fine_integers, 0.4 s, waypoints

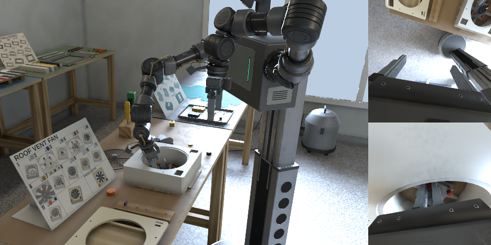R 474 -91 37, -27 0 -96, 0 -100 0, 13. L 399 316 456, 0 0 -100, -61 -79 0, 110. Base. Camera 930 1347 878, -35 -86 -38, -93 37 3
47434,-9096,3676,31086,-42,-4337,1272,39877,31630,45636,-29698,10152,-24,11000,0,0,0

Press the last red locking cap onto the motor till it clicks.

47445,-9086,3663,31096,-48,-4309,2372,39834,31628,45618,-29698,10152,-27,11000,-1,-2,-4
